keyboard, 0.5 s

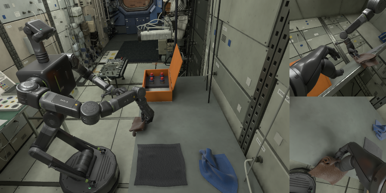R -56 755 862, -38 92 3, 90 38 -21, 4, tips 10 36 124, 23 54 125, 6 57 126, -10 43 56, -22 42 51. L -199 720 1085, 65 43 -63, -30 90 30, 40, tips 15 -19 124, 24 -74 125, 6 -74 125, -10 -40 66, -21 -40 59. Base. Camera 797, -4 55 84, 100 7 0

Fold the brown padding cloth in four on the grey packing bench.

R> d5 f1 s1 j1 x4
